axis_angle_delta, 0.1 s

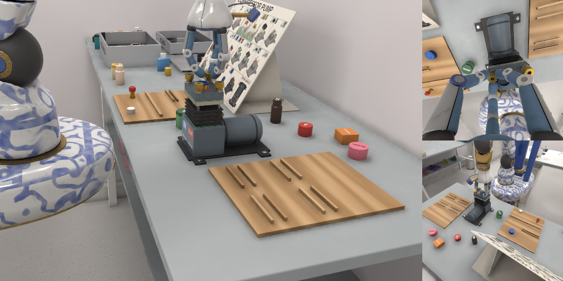R 440 51 166, 1 0 -100, -63 -77 -1, 14, tips 0 -15 147, 13 6 146, -14 9 146. Base. Camera 167 -825 406, 28 87 -40, 96 -29 3

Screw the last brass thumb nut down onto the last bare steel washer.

position: -0.1 0.0 0.0; rotation: -0.02 0.02 1.00 20.6; gripper: 1.6; thumb: 0.0 -0.1 0.0; index: 0.1 0.1 0.0; middle: -0.1 0.1 0.0
base: 0.0 0.0 0.0
